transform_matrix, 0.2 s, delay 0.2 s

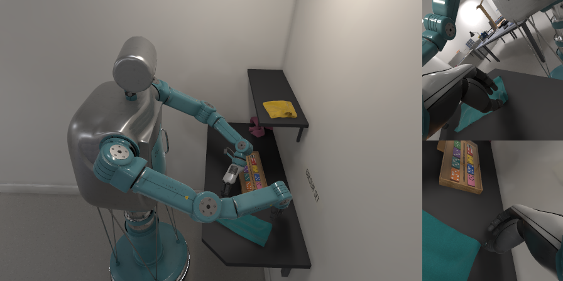R 621 -124 54, -11 -13 -99, 61 77 -17, 25, tips 15 27 125, 21 66 125, 4 67 125. L 422 -13 55, -9 -20 -97, 40 89 -22, 24, tips 15 -27 125, 21 -66 126, 4 -66 125. Base. Camera 345 -793 961, 0 79 -61, 100 2 3
right matrix: -0.784 0.612 -0.105 0.621 0.621 0.772 -0.135 -0.124 -0.001 -0.171 -0.985 0.054; gripper: 0.025; thumb: 0.015 0.027 0.125; index: 0.021 0.066 0.125; middle: 0.004 0.067 0.125
left matrix: -0.912 0.400 -0.090 0.422 0.411 0.889 -0.204 -0.013 -0.001 -0.223 -0.975 0.055; gripper: 0.024; thumb: 0.015 -0.027 0.125; index: 0.021 -0.066 0.126; middle: 0.004 -0.066 0.125
base: 0.000 0.000 0.000

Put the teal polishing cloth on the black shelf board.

right matrix: -0.714 0.692 -0.109 0.610 0.700 0.711 -0.065 -0.157 0.032 -0.122 -0.992 0.084; gripper: 0.030; thumb: 0.015 0.024 0.125; index: 0.021 0.069 0.125; middle: 0.004 0.070 0.125
left matrix: -0.970 0.236 -0.050 0.429 0.241 0.953 -0.181 -0.026 0.005 -0.188 -0.982 0.059; gripper: 0.053; thumb: 0.015 -0.013 0.125; index: 0.021 -0.081 0.126; middle: 0.004 -0.081 0.125
